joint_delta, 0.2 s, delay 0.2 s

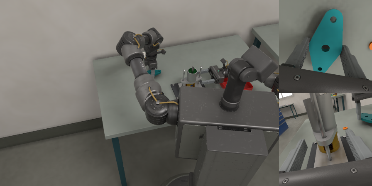R joints 64 20 -83 68 -28 58 -134, 534 38 91, -34 94 0, 94 34 0, 74. L joints 103 30 -126 75 -64 19 66, 613 338 35, 0 0 -100, -94 -34 1, 58. Torso joints 682. Base. Camera -578 223 1172, 66 11 -74, 12 -99 -4

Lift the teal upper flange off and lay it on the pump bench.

R499498497495501503497500 L479503514489499484490491 T503 B500500500
